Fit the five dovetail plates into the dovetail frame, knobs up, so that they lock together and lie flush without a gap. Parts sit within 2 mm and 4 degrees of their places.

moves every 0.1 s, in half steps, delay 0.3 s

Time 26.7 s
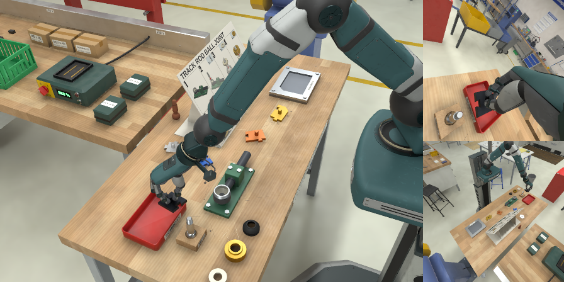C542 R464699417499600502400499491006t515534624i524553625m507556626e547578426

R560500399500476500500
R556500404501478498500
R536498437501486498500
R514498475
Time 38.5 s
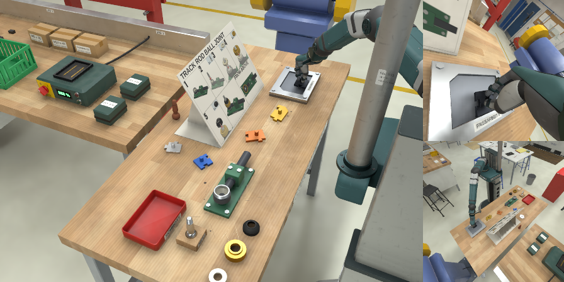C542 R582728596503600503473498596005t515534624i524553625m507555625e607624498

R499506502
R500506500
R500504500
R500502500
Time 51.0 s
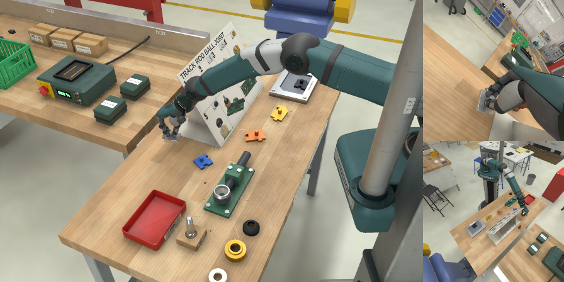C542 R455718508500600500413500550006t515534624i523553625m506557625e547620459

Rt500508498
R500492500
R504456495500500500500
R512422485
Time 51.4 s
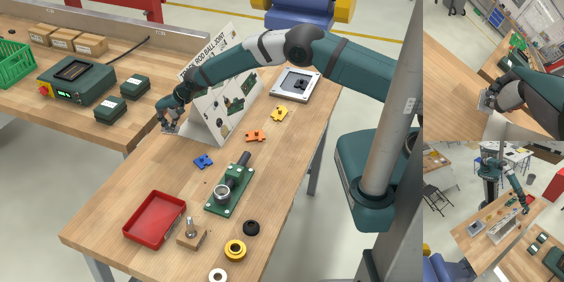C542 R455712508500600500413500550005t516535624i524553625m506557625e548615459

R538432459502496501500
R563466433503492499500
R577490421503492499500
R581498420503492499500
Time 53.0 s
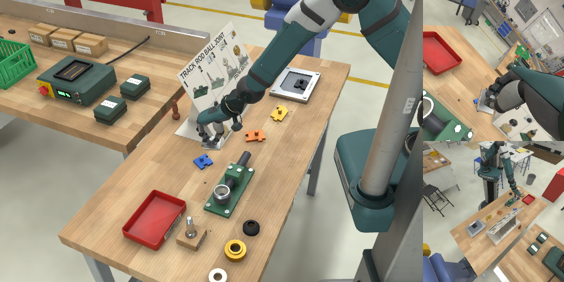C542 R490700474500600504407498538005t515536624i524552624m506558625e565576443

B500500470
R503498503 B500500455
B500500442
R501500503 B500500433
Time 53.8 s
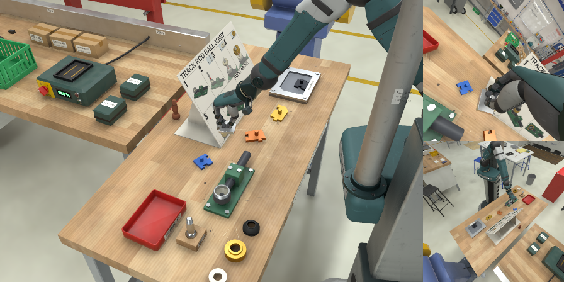C542 R504700496501600504415498553005t515536624i524552625m506558625e573576452

B500500446
B500500459
B500500474
B501500490
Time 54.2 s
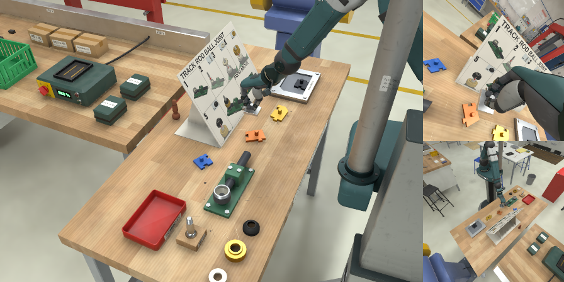C542 R526700517501600504428498569005t515536624i524552625m506558625e584576460

R498500499 B506500499
R498500499 B516500502
B528500501
B538500501
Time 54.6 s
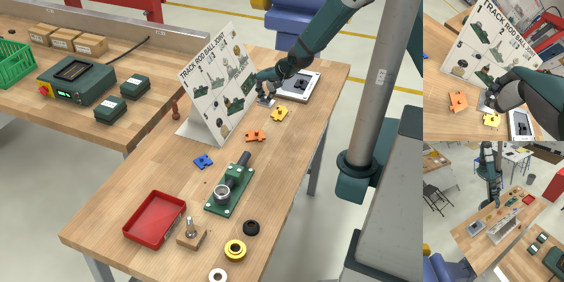C542 R536700525502600504434498575005t515536624i524552625m506558625e589576463

B547500501
B555500501
B561500501
B566500500
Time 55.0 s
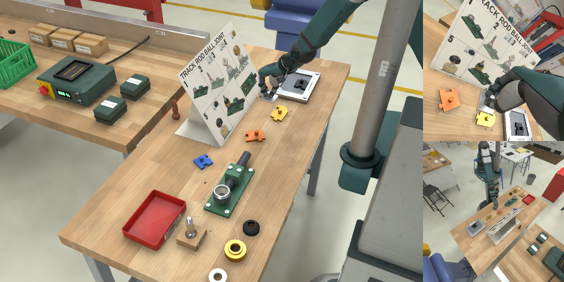C542 R540700534502600504434498575005t515536624i524552625m506558625e594576472

B568500500
B569500501
B568500501
B566500500
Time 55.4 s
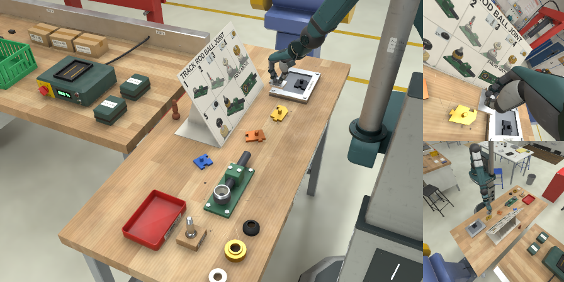C542 R552700556502600504434498575005t515536624i524552625m506558625e605576494

B560500500
B553500500
B545500501
B536500501
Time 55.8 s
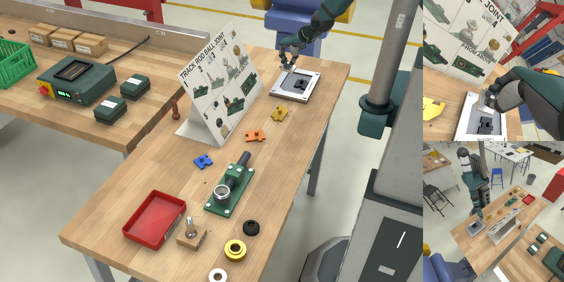C542 R564700582502600504434498575005t515536624i524552625m506558625e618576520

R501498498 B525500500
B514500500
hold
hold
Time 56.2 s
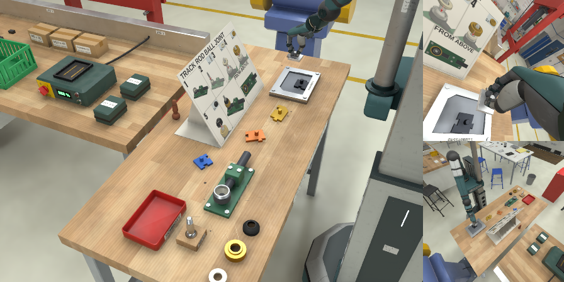C542 R573700599501600504434498575005t515536624i524552625m506558625e627576537

hold
hold
hold
hold
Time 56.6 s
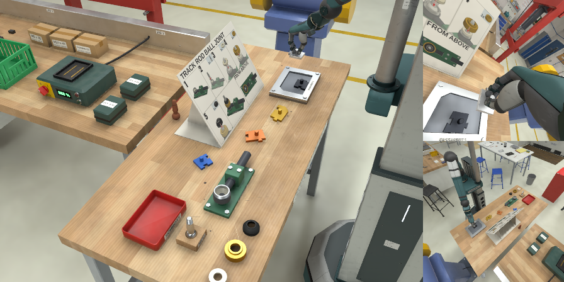C542 R575700602502600504434498575005t515536624i524552625m506558625e628576541

hold
R500526472500498500500
R500554446501494503500
R501566434501492503500
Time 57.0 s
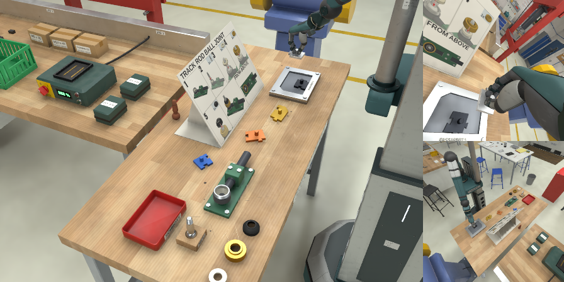C542 R575700602502600504434498575005t515536624i524552625m506558625e628576541

R502566436501492503500
R504566441501494503500
R505564450501494503500
R501556470
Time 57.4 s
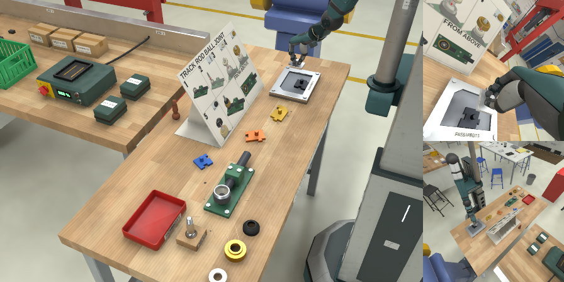C542 R575709593500600504431497572005t515536624i524552625m506558625e625579541

R499544487
R499530497
R500516500
R500508500
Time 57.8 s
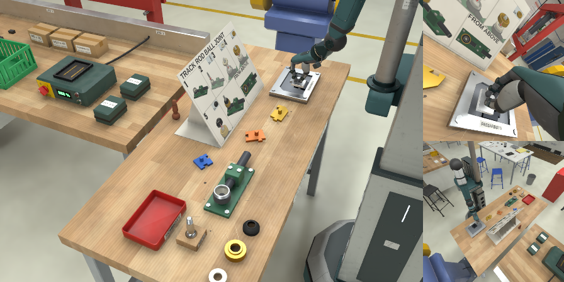C542 R575722584499600505428495570005t515536624i524552625m506558625e618587544

hold
hold
hold
hold
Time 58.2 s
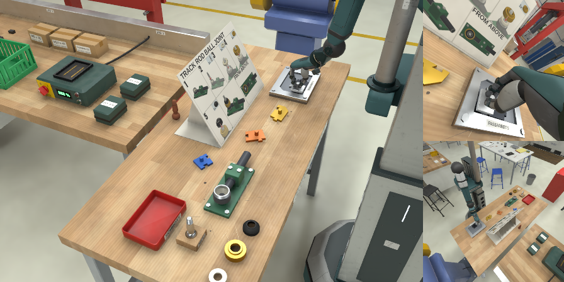C542 R575727583499600505428496570005t515536624i524552625m506558625e616591546

R503502499
R503506499
R502506501
R501504503
R500502500
R498502499
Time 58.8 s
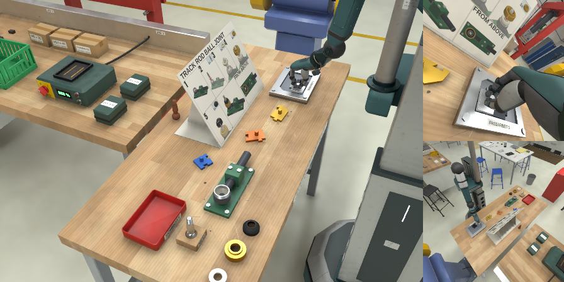C542 R575728583499600505428496570005t515536624i524552625m506558625e616591546

R499502497
hold
R503500499
R504502500
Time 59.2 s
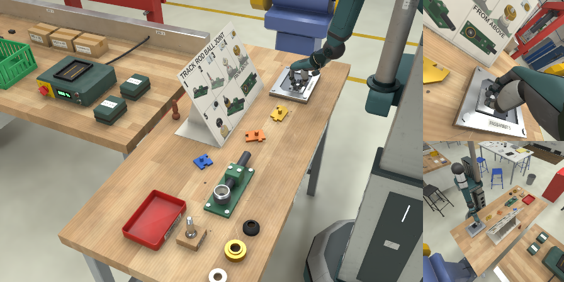C542 R575728583499600505428496570005t515536624i524552625m506558625e616592546

R503504499
R500506500
R500508500
R500506500
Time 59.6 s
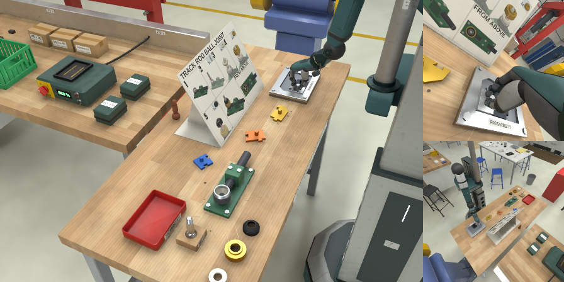C542 R576729583499600505428495570005t515536624i524552625m506558625e615592546

R500504500
hold
hold
hold
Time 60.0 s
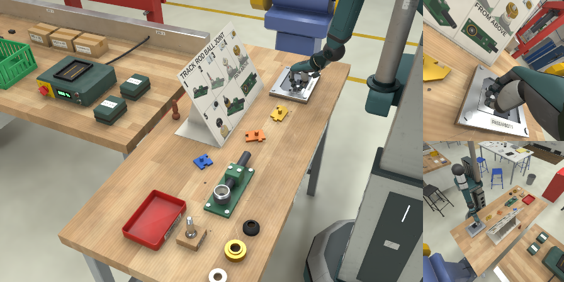C542 R575730583499600505428496570005t515536624i524552625m506558625e615593547

R499500502
Rt500505499m500494497
Rt500502500i499500500m500498499
Rt500499500i500501500m500501500
Rt500497500i500504500m500503500
Rt500495500i501505500m500505500
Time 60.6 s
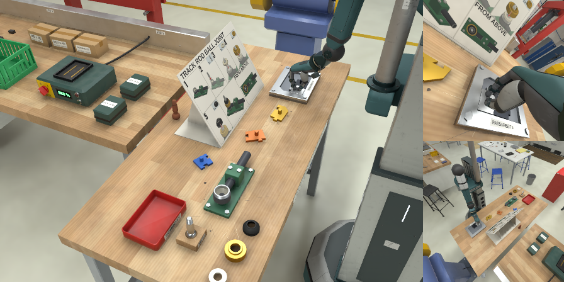C542 R575730583499600505428496570006t515535624i523553625m506558625e615594547

hold
Rt500499500i500506500
Ri500505500
R502498501t500497500i500508501m500504500
R502490501t500496500
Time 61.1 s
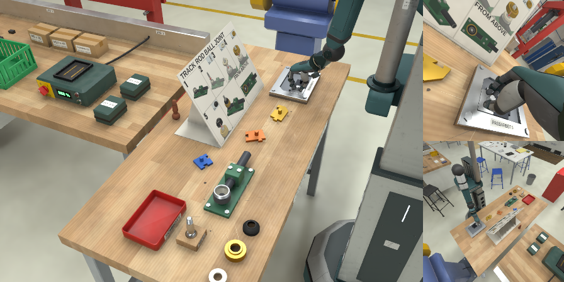C542 R575730583499600505428495570015t515530624i524557625m506563625e615594547

R500478500
R500458500i500502500
R500442500
R500428500
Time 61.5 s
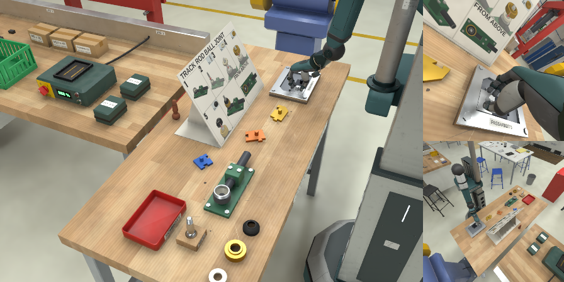C542 R575729584499600505428496570023t515528624i524565626m506566625e615593547

R500426500
R501450498
hold
hold
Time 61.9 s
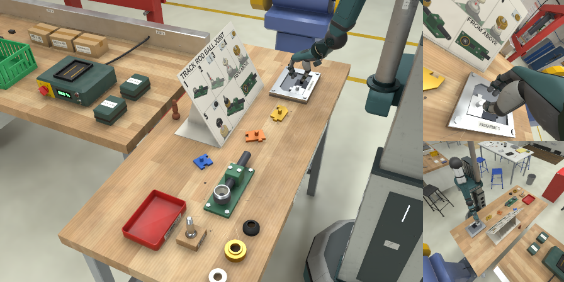C542 R575716584499600505428495570025t515527624i524566626m506567625e620584542

hold
hold
hold
R500476500
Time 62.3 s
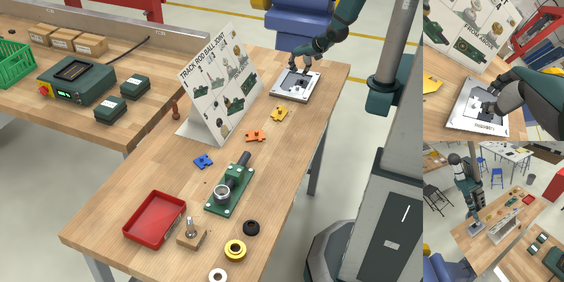C542 R575712583499600505428496570025t515527624i524567626m506567625e622579539

R499456502
R500462500
hold
hold
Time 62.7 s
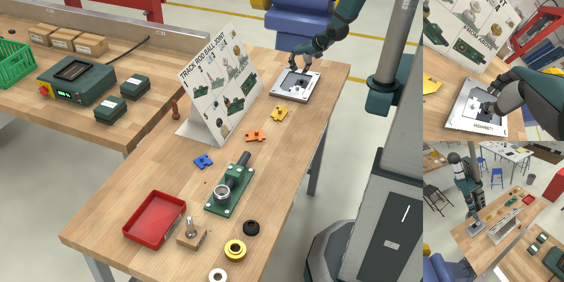C542 R575709584499600505428495570025t515527624i524567626m506567625e623578538

hold
hold
B497500500
B490500500
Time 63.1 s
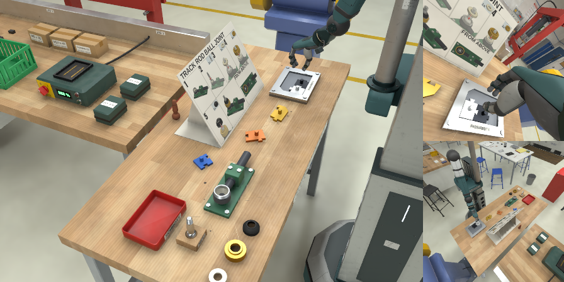C542 R575706584499600505428496570025t515527624i524567626m506567625e625575536

B482500500
B475500500
B469500500
B463500499
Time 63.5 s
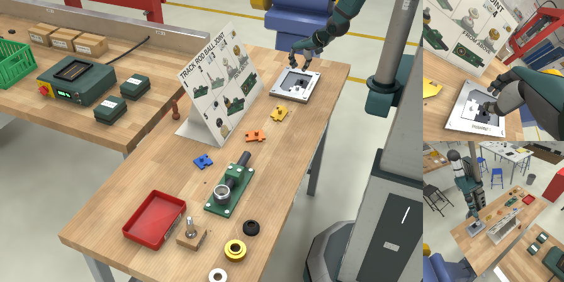C542 R574706582499600505428496570025t515527624i524567626m506567625e625575535

B456500499
B450500499
B445500500
B440500499
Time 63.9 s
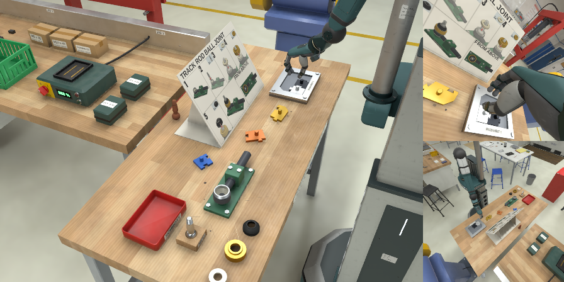C542 R568706569499600505428496570025t515527624i524567626m506567625e619575523

B436500499
B433500499
B430500499
B428500499
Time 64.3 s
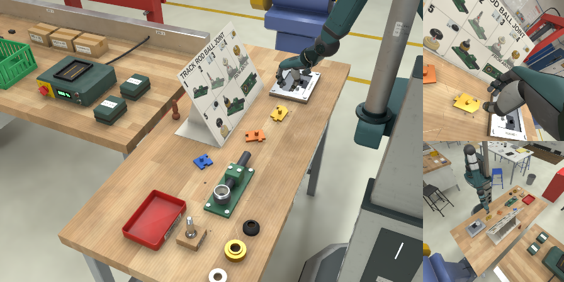C542 R557706548499600505429496570025t515527624i524567626m506567625e609575503

B426500499
B425500499
B426500499
B427500499
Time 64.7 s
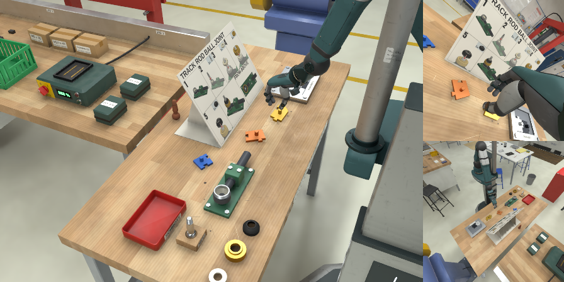C542 R544706521499600505429495570025t515527624i524567626m506567625e596575477

R502500501 B428500499
B430500499
B433500500
B437500500
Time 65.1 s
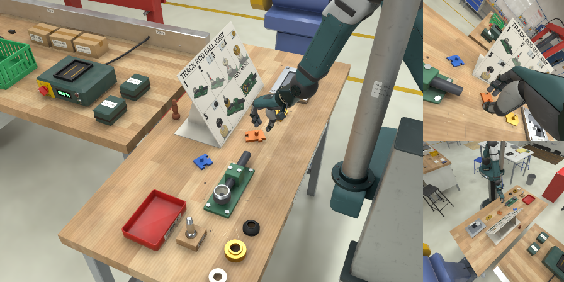C542 R530706493499600505429495570025t515527624i524567626m506567625e581575449

B441500499
B446500499
B451500499
B457500500
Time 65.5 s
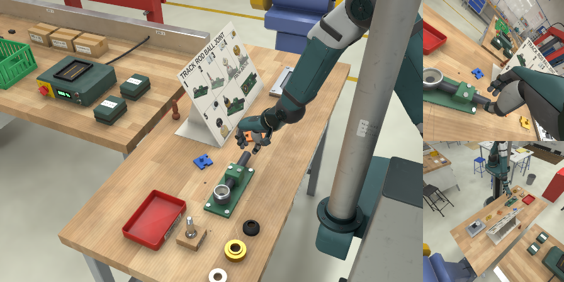C542 R517706469499600505429495570025t515527624i524567626m506567625e568575424

B463500500
B470500500
B476500499
B483500500
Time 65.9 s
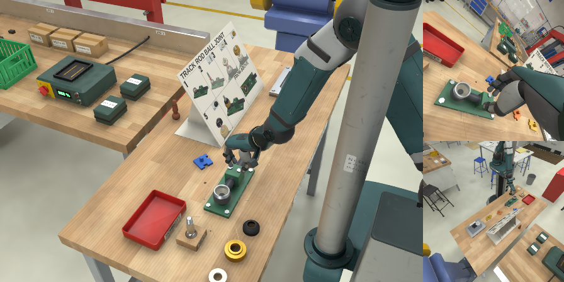C542 R508706451499600505429495570025t515527624i524567626m506567625e559575405

B491500500
hold
hold
hold
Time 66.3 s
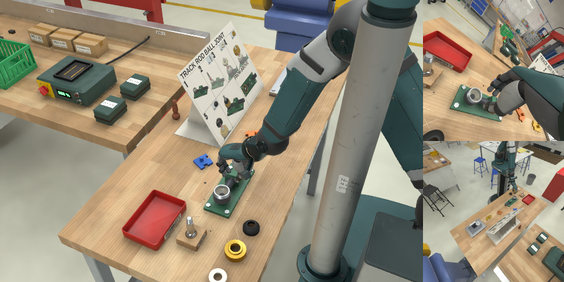C542 R504706443499600505429495571025t515527624i524567626m506567625e554575395

hold
R478504534501498498500
R457510571502498494500
R447514589502496494500
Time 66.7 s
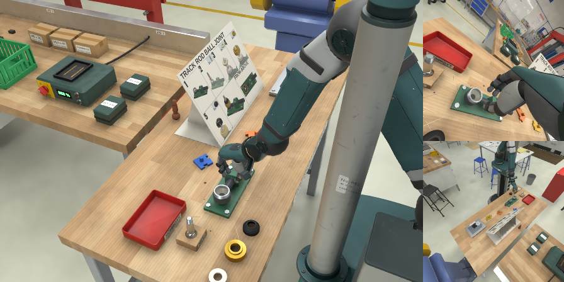C542 R504706443499600505429496571025t515527624i524567626m506567625e554575395

R447512589502496494500
R450510588502496494500
R452510588504496495500
R453512591504496495500
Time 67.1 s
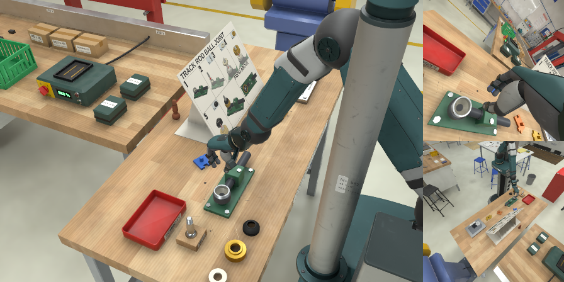C542 R495708457502600506428498569025t515527624i524567626m506567625e550581400

R456516590501498496500
R460532583501498496500
R467548571503498497500
R481554548
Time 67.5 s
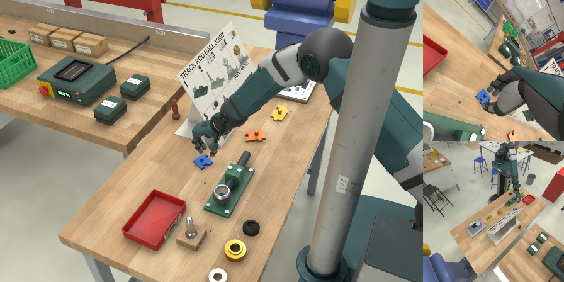C542 R485711476507599507426500567025t515527624i524567626m506567625e546593408

R490550524
R496536509502500501500
R499522502
R500510500
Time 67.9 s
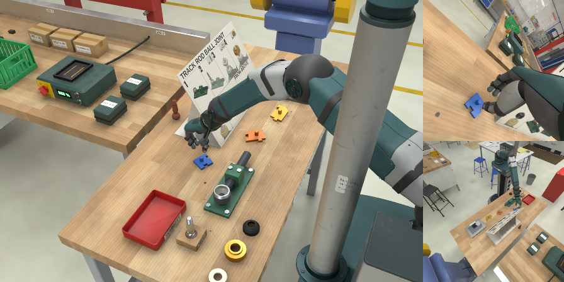C542 R480720489509599508425502566025t515527624i524567626m506567625e542610415

hold
R500500500
hold
hold
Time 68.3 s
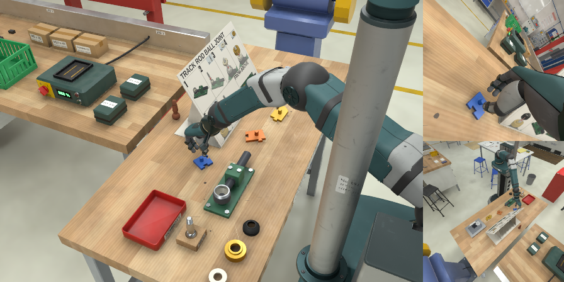C542 R479725490509599508425501566025t515527624i524567626m506567625e541615416

hold
R504512500
R506526500
R504532501
R502528501t500505500i500494500m500495500
R500522500
R500518500i500494500m500495500
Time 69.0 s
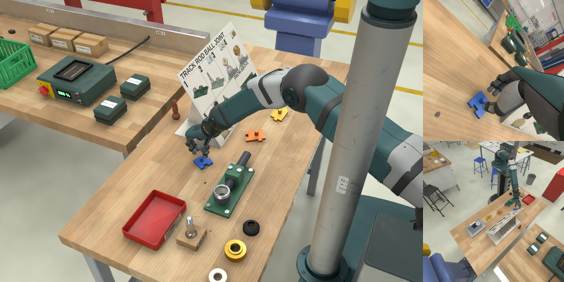C542 R480727490509599509425501566025t515527624i524567626m506567625e541617417

R500510500t500504500i500494500m500494500
Rt500504500i500494500m500495500
Ri500494500m500494500
Rt500504500i499493500m500494500
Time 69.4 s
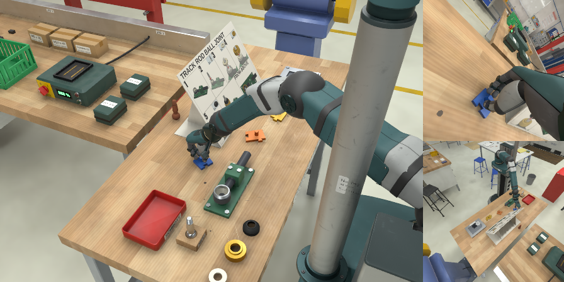C542 R480732490509599509425501566015t515531624i524561626m506563626e541621418

Rt500501499i499498499m500498499
Rt500505498i499498498m500498498
Rt501510497i499497498m500497497
Rt501507498i500499499m500498498
